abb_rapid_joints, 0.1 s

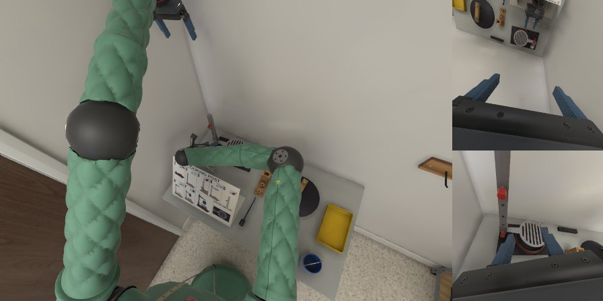R joints 96 2 -114 94 -138 94 93, 829 156 267, 78 -33 -54, -10 -90 42, 53. L joints 142 -16 147 55 40 89 153, 949 214 812, 15 -12 -98, 19 98 -9, 110. Torso joints 783. Base. Camera 293 -180 1222, 46 22 -86, 25 -96 -11
T_ROB_R: MoveAbsJ [95.5,2.5,-114.4,93.6,-137.6,94.0,92.8], vmax, fine, tool0;
T_ROB_R: g_MoveTo 53.4;
T_ROB_L: MoveAbsJ [141.6,-15.7,146.8,55.3,40.5,88.9,153.5], vmax, fine, tool0;
T_ROB_L: g_MoveTo 110.0;
Set_torso [783.1];
Set_base [0.0,0.0,0.0];

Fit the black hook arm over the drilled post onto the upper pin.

T_ROB_R: MoveAbsJ [92.0,8.9,-110.1,96.4,-128.0,91.2,91.0], vmax, fine, tool0;
T_ROB_L: MoveAbsJ [141.7,-15.9,146.8,56.3,40.6,88.2,153.0], vmax, fine, tool0;
Set_torso [789.6];
